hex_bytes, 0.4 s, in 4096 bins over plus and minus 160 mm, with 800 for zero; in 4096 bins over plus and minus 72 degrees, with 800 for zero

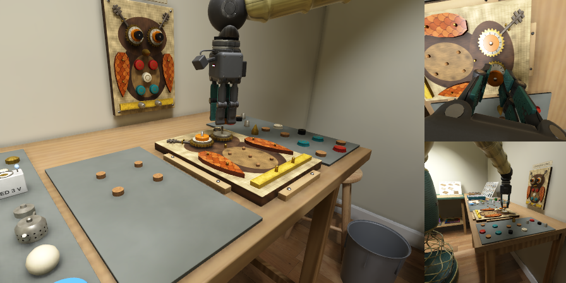R 31 143 595, 0 100 0, -34 0 94, 28. Camera 1008, 1 34 94, 100 -3 0

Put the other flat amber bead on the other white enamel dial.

7FF7FE82E8038027F0D72
